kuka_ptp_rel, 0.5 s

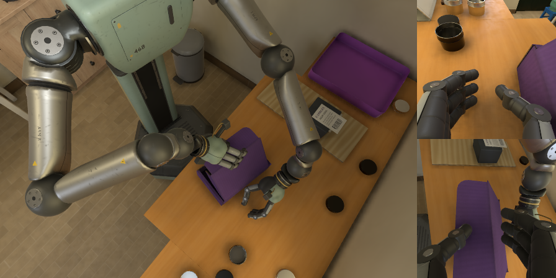R joints 63 42 -61 124 -66 -17 154, 493 -5 219, 28 61 -75, 95 -4 31, 44, tips 0 -32 145, 23 30 146, 0 30 146, -23 30 147. L joints 68 8 -85 33 -53 35 115, 660 -49 39, -3 -78 -62, -100 3 1, 25, tips 0 23 145, 23 -21 147, 0 -20 147, -23 -21 146. Torso joints 783. Base. Camera 634 -226 957, -27 24 -93, 65 76 0

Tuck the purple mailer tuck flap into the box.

R: PTP_REL {A1 -4.97, A2 2.38, A3 -3.01, A4 3.95, A5 6.73, A6 -7.62, A7 -5.66}
L: PTP_REL {A1 -0.11, A2 -0.15, A3 -0.12, A4 -0.24, A5 0.13, A6 0.10, A7 -0.05}
L: GRIP(25.3)
SET_torso({t1 0.9})
